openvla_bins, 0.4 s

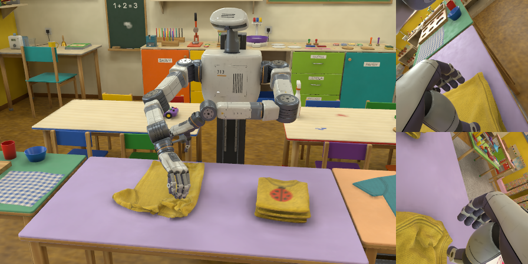R -72 206 1311, -8 99 11, 68 14 -72, 45, tips 15 16 124, 21 77 125, 4 77 125, -13 78 122, -27 80 109. L -93 67 1634, -16 91 37, 98 17 0, 70, tips 15 -4 124, 22 -89 125, 4 -89 125, -13 -90 122, -28 -90 109. Camera 752, -1 -93 -37

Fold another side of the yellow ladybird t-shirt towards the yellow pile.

94 106 133 131 116 125 120 128 128 128 128 128 128 128 128 128 128 128 128 128 128 128 128 128 128 128 128 128 186 128 128 128 128 128 128 128 128 128 128 128 128 128 128 128
